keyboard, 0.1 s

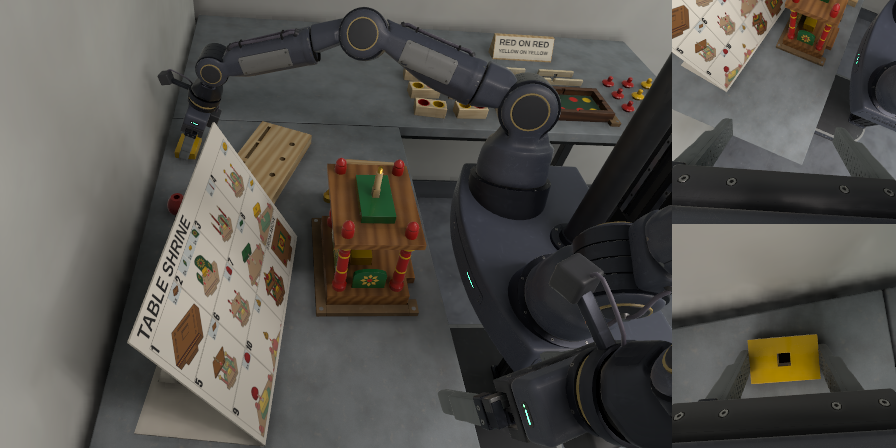R -271 769 971, -34 94 1, 3 0 100, 71. L 204 441 233, -20 85 48, 92 0 38, 110. Base. Camera 1587, 7 72 69, 100 -10 0

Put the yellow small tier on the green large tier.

R> r4 x9
